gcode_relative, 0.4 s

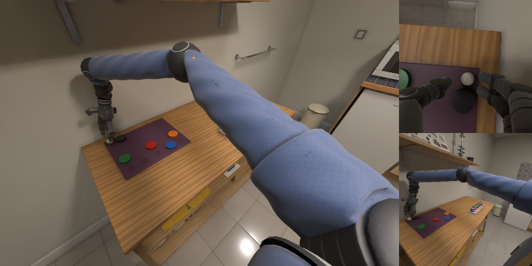R 930 162 75, -10 26 -96, 95 31 -1, 47, tips 0 -36 176, 15 34 178, -15 34 178. Base. Head -24 40. Camera 136 -36 627, 70 -31 -64, -41 -91 0

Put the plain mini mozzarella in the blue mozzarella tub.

G91 G1 X-0.2 Y2.6 Z-3.9 A0.2 B0.1 C-0.8 S47.3
